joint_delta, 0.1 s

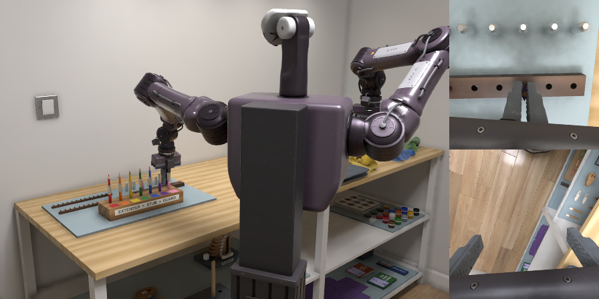R joints 142 25 -129 98 -72 43 154, 490 -149 279, 0 0 -100, 0 100 0, 110. L joints -46 113 11 75 -52 17 -28, 447 622 43, 9 13 -99, 83 -56 0, 6. Torso joints 721. Base. Camera -1082 -291 621, 89 38 -24, 39 -92 0

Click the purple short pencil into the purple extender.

L500500500500500500500494 B500500500
